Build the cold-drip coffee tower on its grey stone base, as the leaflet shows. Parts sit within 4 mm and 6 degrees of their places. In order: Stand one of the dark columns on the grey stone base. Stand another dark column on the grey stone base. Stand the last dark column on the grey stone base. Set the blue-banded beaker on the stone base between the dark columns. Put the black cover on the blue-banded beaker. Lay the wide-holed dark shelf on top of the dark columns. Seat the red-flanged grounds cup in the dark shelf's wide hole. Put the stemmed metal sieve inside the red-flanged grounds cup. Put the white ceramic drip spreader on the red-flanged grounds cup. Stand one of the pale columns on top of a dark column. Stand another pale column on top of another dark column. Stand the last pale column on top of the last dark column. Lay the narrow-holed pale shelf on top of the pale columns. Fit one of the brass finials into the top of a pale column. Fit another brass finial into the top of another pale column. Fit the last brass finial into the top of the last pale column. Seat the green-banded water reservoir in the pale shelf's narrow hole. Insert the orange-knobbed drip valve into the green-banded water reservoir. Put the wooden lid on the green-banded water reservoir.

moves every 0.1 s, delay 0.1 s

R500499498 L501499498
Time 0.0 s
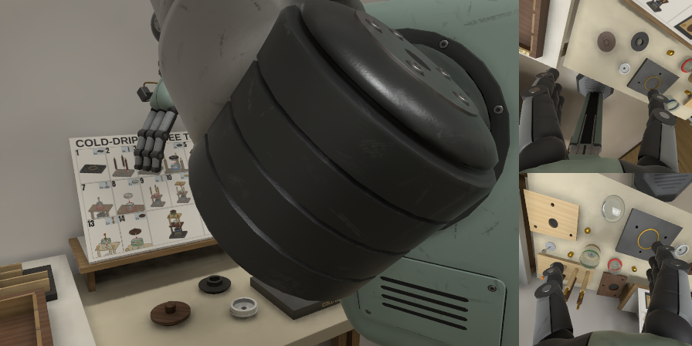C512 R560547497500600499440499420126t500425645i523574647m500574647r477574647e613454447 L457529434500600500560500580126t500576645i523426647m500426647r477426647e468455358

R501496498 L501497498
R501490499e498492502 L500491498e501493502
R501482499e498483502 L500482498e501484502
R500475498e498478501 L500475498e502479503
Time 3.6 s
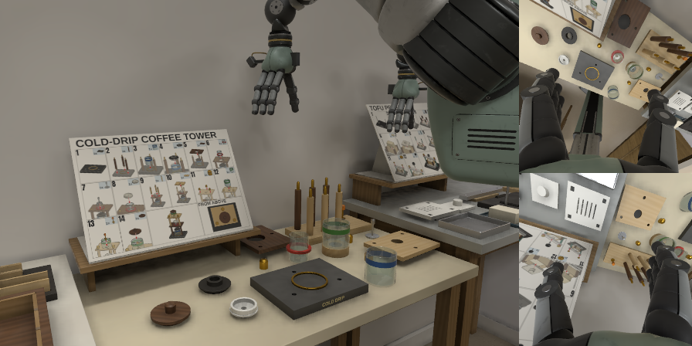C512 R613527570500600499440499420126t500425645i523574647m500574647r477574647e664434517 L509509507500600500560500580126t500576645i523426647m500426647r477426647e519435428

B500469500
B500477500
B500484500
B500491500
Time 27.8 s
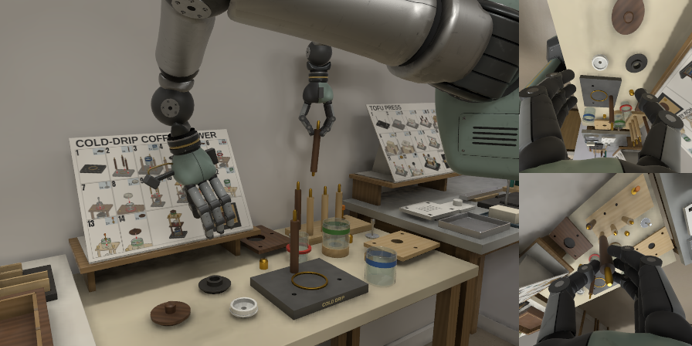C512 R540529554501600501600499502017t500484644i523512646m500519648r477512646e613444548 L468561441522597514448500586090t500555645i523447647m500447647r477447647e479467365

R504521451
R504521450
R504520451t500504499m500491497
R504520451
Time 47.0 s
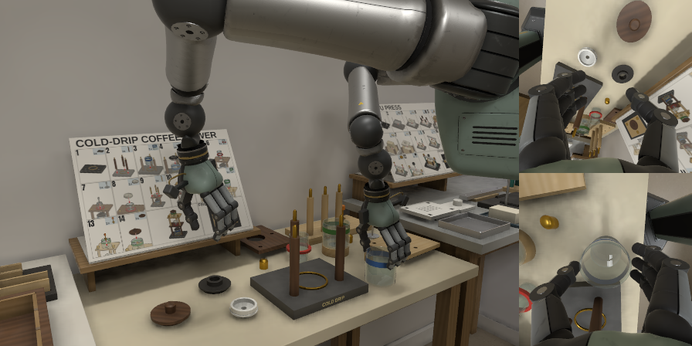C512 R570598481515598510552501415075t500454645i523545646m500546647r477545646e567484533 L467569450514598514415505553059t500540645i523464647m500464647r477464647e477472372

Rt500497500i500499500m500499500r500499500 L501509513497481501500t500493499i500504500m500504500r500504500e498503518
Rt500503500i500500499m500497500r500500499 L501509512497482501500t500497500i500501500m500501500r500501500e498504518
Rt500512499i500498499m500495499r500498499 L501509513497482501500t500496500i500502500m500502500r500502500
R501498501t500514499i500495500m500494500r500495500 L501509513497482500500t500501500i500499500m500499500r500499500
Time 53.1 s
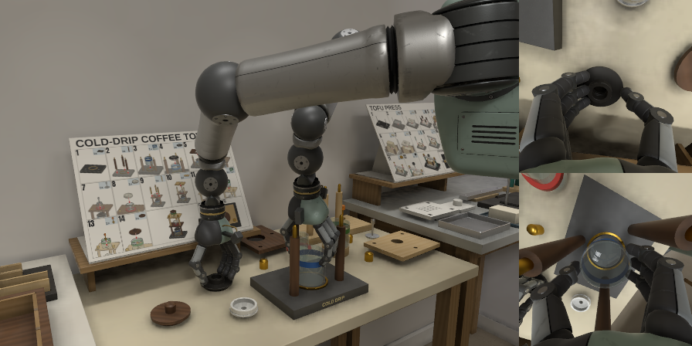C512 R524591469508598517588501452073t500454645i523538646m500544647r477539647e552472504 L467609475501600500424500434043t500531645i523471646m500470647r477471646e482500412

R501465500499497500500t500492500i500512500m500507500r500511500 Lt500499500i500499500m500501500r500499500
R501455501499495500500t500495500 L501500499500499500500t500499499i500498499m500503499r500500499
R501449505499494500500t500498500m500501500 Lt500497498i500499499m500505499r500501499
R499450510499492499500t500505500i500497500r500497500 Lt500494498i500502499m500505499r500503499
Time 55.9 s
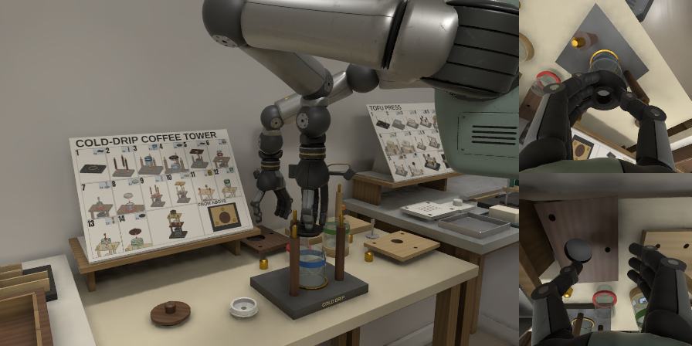C512 R503595549501600500582499557070t500455645i523542647m500543647r477542647e569487535 L524575469500600500468500405028t500521644i523482645m500475647r477476647e485470417

L502512498
Lt500494498
Lt500495498i500499500m500506498r500505499
hold
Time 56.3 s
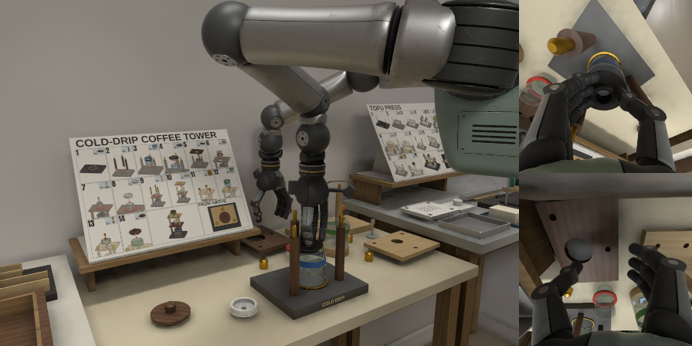C512 R503594549500600500582499557070t500455645i523542647m500543647r477542647e569487535 L524582469500600500468500405028t500521644i523482645m500475647r477476647e484476418

hold
Lt500495499m500505499
R501499498
R501499497
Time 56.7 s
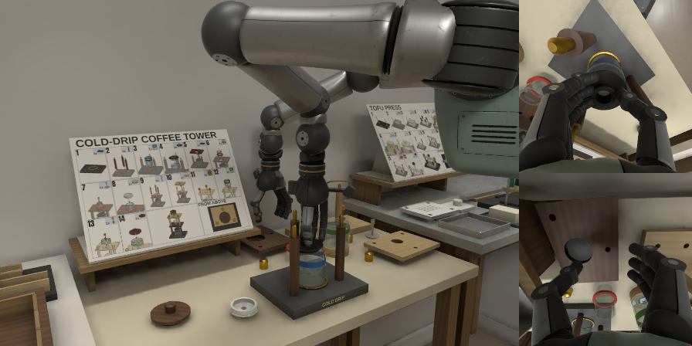C512 R503594549501600500582499557070t500455645i523542647m500543647r477542647e569487535 L524582469500600500468500405029t500522644i523481645m500475647r477477647e484476418

L500499499
hold
hold
L501499499
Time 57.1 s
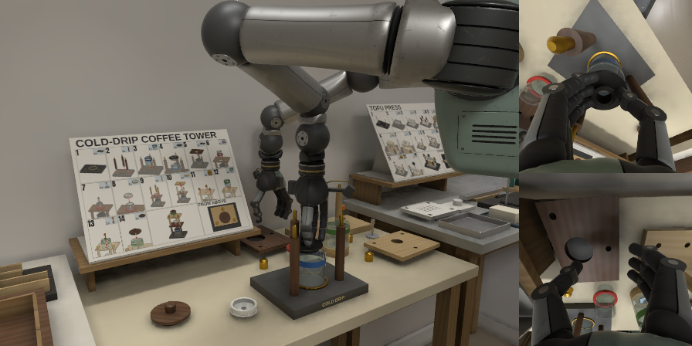C512 R503594548501600500582499557070t500455645i523542647m500543647r477542647e569487535 L524582469500600500468500405029t500522645i523481645m500475647r477477647e484476417

L502499498
L504499498
L506500498
L507500497
L506500497
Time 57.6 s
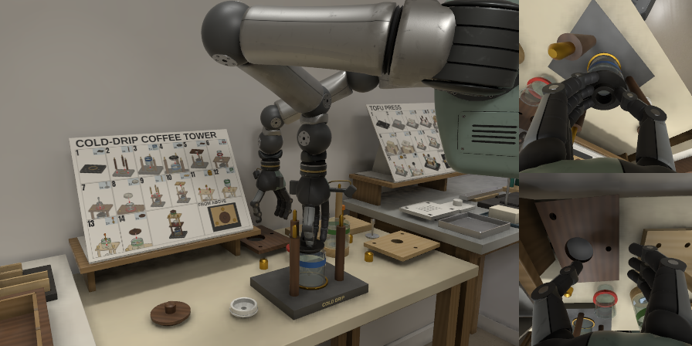C512 R503594548501600500582499557070t500455645i523542647m500543647r477542647e569487535 L525582468500600500468500405029t500522645i523481645m500475647r477477647e485476418

hold
L502500499
hold
L501501499
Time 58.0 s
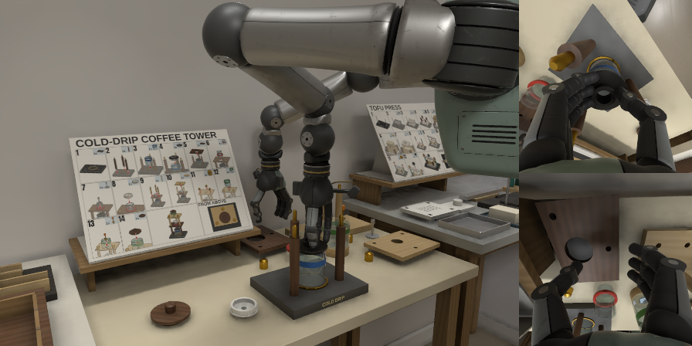C512 R503594548501600500582499557070t500455645i523542647m500543647r477542647e569487535 L526582468500600500468500405029t500522645i523481645m500475647r477477647e485476418

L500502499
L500503500
L501504500
L501504499
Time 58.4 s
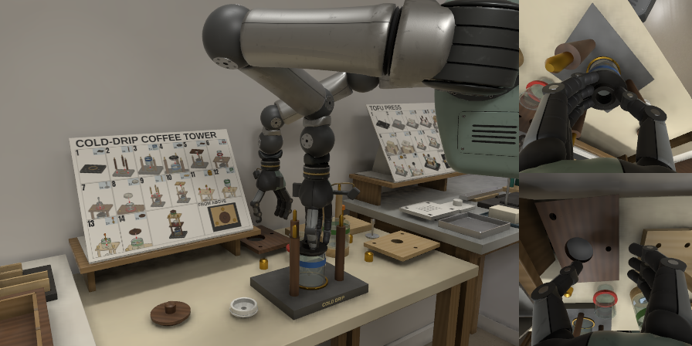C512 R503594548501600500582499557070t500455645i523542647m500543647r477542647e569487535 L526584468500600500468500405029t500522645i523481645m500475647r477477647e485477418

L501503499
L501502499
L501501499
hold
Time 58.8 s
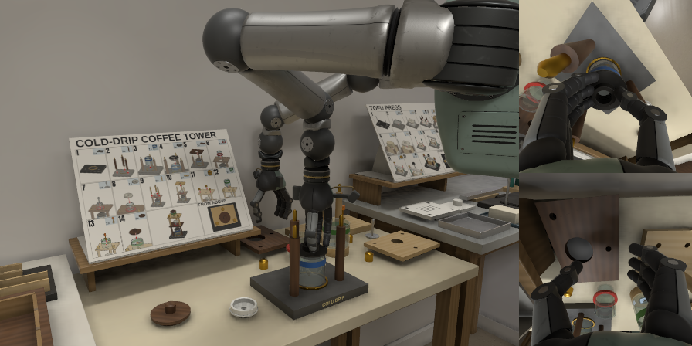C512 R503594548501600500582499557070t500455645i523542647m500543647r477542647e569487535 L526585468500600500468500405029t500522645i523481645m500475647r477477647e485479419

hold
R501508500 Lt500496498m500503499r500502499
R501518501t500502500i500498500m500498500r500498500 Lt500499500m500501500r500501500
R501525500t500501500i500499500m500499500r500499500 Lt500501500m500499500r500499500
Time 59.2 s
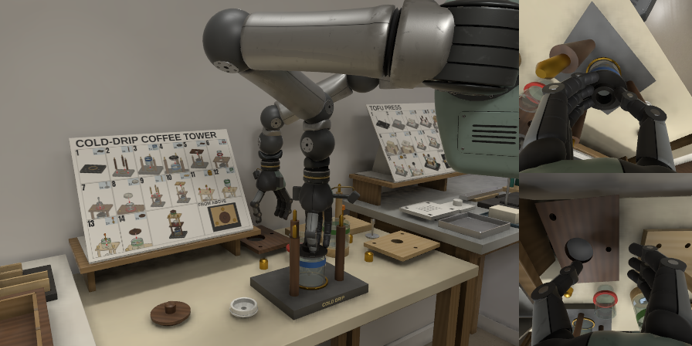C512 R503596548500600500582500557070t500455645i523542647m500543647r477542647e569488535 L526585468500600500468500405029t500522644i523481645m500475647r477477647e485479419

R501526499t500506500i500497500m500497500r500497500 Li500499500
R502523499t500501500i500499500m500499500r500499500e495527490 Lt500501500i500498500m500499500r500499500
R501516499t500504500i500496500m500496500r500496500e496524491 L501497499t500501500i500498500m500499500r500499500
R502508499t500506500i500493500m500493500r500493500e497514494 L501488499500503500500t500504500i500496500m500496500r500496500
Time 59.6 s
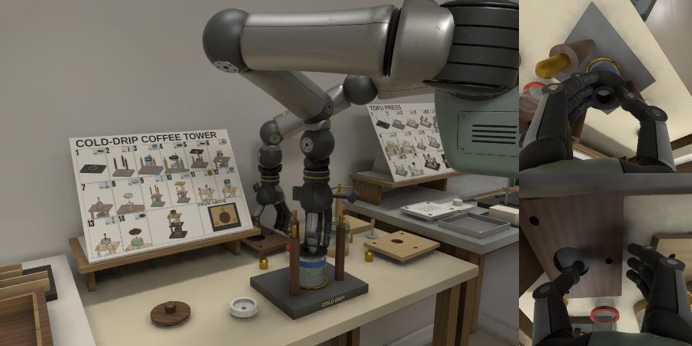C512 R503607548501600500582499557065t500459645i523540647m500541647r477540647e567497532 L526585468500600500468500405032t500523645i523481645m500474647r477475647e485479419

R502502499t500509500i500490500m500490500r500490500 L501477499501506500500t500509500i500491501m500493500r500493500
Rt500511500i500489500m500489500r500489500 L500466499502511500500t500509500i500490501
Rt500512500i500500499m500488500r500488500 L499461498502516500500t500502500i500497501m500501500r500501500
Rt500505499i500499499m500499499r500499499 L494463497502518501500t500502500i500497500m500500499r500500499
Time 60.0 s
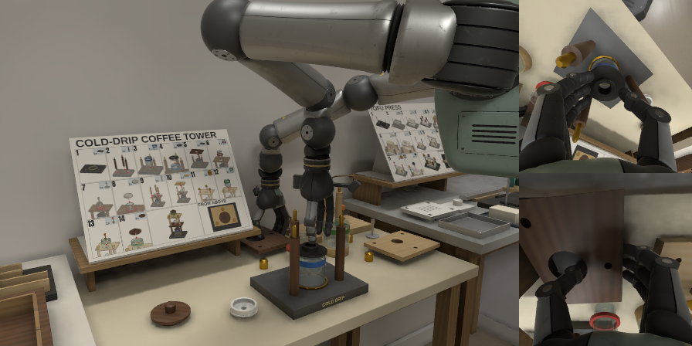C512 R503609549500600500582500557051t500463645i523532647m500532647r477532647e567500531 L526574468500600502456502410045t500531645i523472646m500468647r477469647e484470414

Rt500513497i500494499m500496499r500496499 L490470494503518501500t500504500i500496500m500498500r500498500e498477478
Rt500522494i500489498m500491497r500491497 L488479493503519500500t500504500i500495500m500498500
Rt500523493i500489498m500488497r500488497 L487487492502519500500
Rt500523493i500488498m500487497r500487497 L485491491502518500500
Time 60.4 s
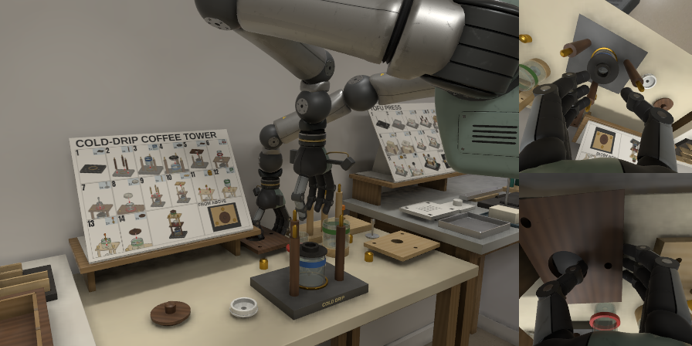C512 R503609548500600500582500557049t500465645i523532646m500532647r477532647e567500531 L522563466501600506433505426048t500534645i523468646m500467647r477468647e482462405

R502498499t500523494 L484492491503518500500
R505490500 L483493490503519501500
R509479502 L483494490502519501500
R514466505500499500500 L482494490502519501500
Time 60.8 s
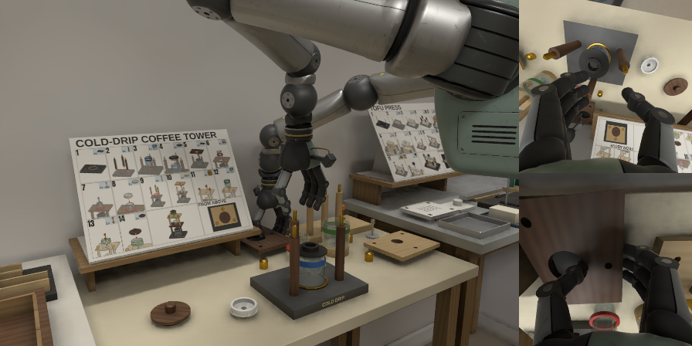C512 R503608548501600500582499557049t500465645i523532646m500532647r477532647e568499532 L515560463502600509417507445049t500534645i523467646m500467647r477468647e481461396

R518458504500498500500 L482494490503518501500e499497475
R515451501500497500500 L483494490503518500500e500497476
R511447495500495500500 L483493490503519500500
R510455488500490500500 L481494489503519501500
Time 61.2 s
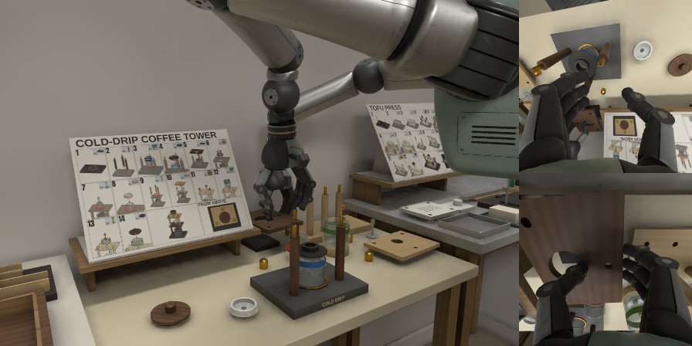C512 R509591550501600501581499559049t500465645i523532646m500532647r477532647e577486542 L507558459505599512405508470049t500534645i523467646m500467647r477468647e480460385

R514467483500485500500 L481494489503519501500
R518477478499482499500 L481494490503518501500
R521481475499481499500 L482494490502518501500
R522484473499481500500 L483494490502519500500
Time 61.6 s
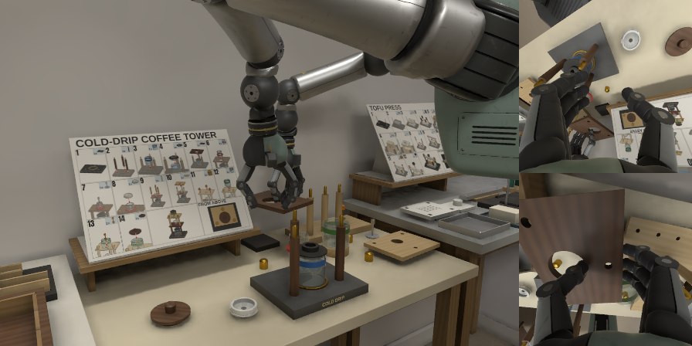C512 R515576543501600501567499574049t500465645i523532646m500532647r477532647e583474546 L498555455508599515400508498049t500534645i523467646m500467647r477468647e479460375

R522484472500481500500 L482494490503519500500
R520484471500481500500 L482494490503519501500e503496490
R517485471499481500500 L482494490503519501500
R514485470499481500500 L482493490503519501500
